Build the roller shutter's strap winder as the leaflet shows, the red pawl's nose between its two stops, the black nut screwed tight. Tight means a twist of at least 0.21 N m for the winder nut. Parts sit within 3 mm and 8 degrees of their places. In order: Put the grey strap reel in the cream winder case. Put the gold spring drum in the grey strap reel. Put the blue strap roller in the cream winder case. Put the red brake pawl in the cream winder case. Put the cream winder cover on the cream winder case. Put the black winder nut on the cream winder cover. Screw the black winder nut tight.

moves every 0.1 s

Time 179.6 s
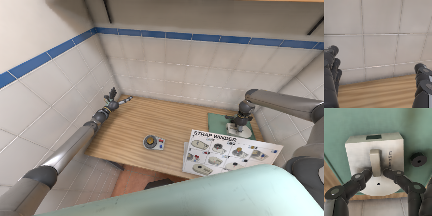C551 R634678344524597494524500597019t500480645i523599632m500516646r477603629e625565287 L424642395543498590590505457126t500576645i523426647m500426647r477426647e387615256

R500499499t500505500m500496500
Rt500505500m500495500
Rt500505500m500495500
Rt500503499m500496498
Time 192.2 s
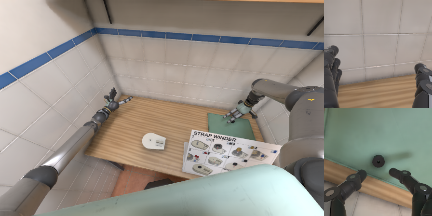C551 R639674364500600500404500471038t500471645i523603629m500527646r477603629e613565302 L424642395543498590590505457126t500576645i523426647m500426647r477426647e387615256

R498520500
R499517499
R499514499
R499512499
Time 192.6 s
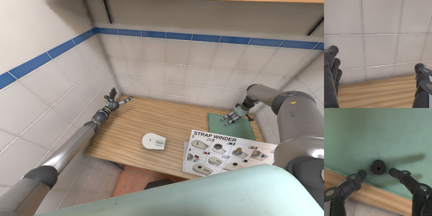C551 R639682364500600500404500471038t500471645i523603629m500527646r477603629e608572305 L424642395543498590590505457126t500576645i523426647m500426647r477426647e387615256

R499508498
hold
hold
hold
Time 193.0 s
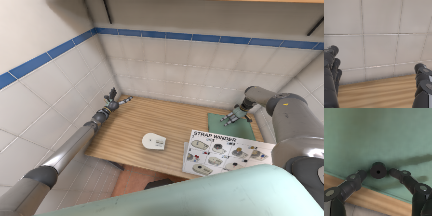C551 R639685364500600500404500471038t500471645i523603629m500527646r477603629e606575305 L424642395543498590590505457126t500576645i523426647m500426647r477426647e387615256

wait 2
R498498498
hold
R498498497
hold
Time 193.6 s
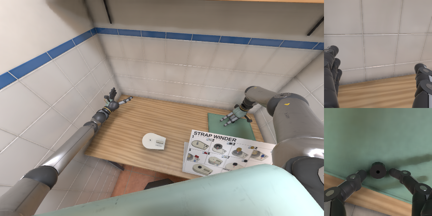C551 R639685364500600500404500471038t500471645i523603629m500527646r477603629e607574305 L424642395543498590590505457126t500576645i523426647m500426647r477426647e387615256

hold
R499499498t500502500m500499500
R499500498i500499501m500496499r500499501
Rt500506499i500496504m500491498r500497502
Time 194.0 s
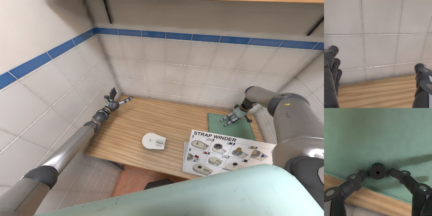C551 R639685364500600500404500471037t500472645i523603629m500526646r477603629e607574305 L424642395543498590590505457126t500576645i523426647m500426647r477426647e387615256

Rt500502500i500501500m500498500r500500499
Rt500505500i500501499m500497501r500501499
Rm500498501
Rt500504501
Rt500504500m500496500
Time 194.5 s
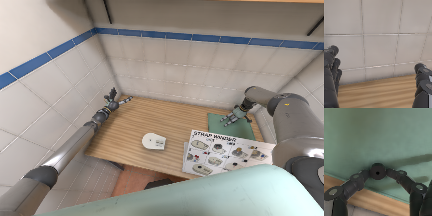C551 R639685364500600500404500471026t500477645i523601631m500521646r477603629e607575305 L424642395543498590590505457126t500576645i523426647m500426647r477426647e387615256

Rt500501499m500497499
Rt500505498i500500499m500491497r500497503
Rt500509497i500497503m500485495r500494505
R499497498t500510497i500494505m500485495r500494505
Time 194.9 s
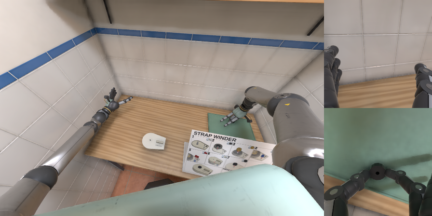C551 R639685364500600500404500471023t500478645i523598634m500519646r477599632e607574305 L424642395543498590590505457126t500576645i523426647m500426647r477426647e387615256

R499491498t500511497i500494505m500485495r500494505
R498483498i500494505r500494505
R495474498500499500500i500495504r500494505
R489468498500497500500r500494504
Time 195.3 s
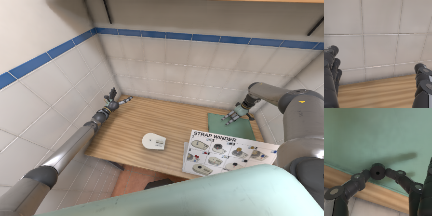C551 R638677364500600500405500470023t500479645i523591639m500519646r477592638e611569303 L424642394543497590590505457126t500576645i523426647m500426647r477426647e387615256

R479470498500494500500
R468475499500491500500i500499501r500497502
R456483501499487500500r500495503
R449490502499485500500
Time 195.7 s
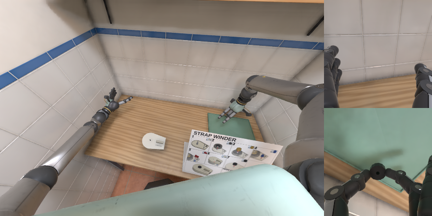C551 R622668365500600500411500455023t500479645i523589640m500519646r477587641e617559299 L424642395543497590590505457126t500576645i523426647m500426647r477426647e387615256

R446494503500485500500e493491509
R446494502500484500500
R446493502500484501500r500498501
R445493502499484501500
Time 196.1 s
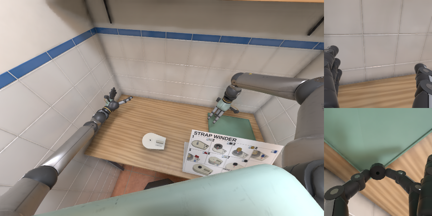C551 R599665367500600500424500435023t500479645i523588641m500519646r477584643e614556302 L424642395543498590590505457126t500576645i523426647m500426647r477426647e387615256

R447494501499484500500
R446494500500484500500r500498501
R446495498500484501500
R449495496500484501500e480497516
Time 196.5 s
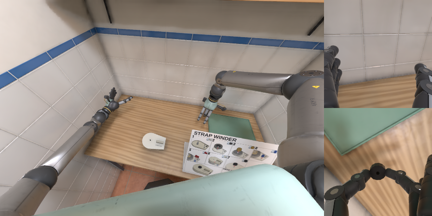C551 R575663367500600500442500418023t500479645i523588641m500519646r477583643e607555308 L424642394543498590590505457126t500576645i523426647m500426647r477426647e387615256

R448496494500484500500e476495516
R448496492500484500500
R450497489500484500500
R450498487500484501500
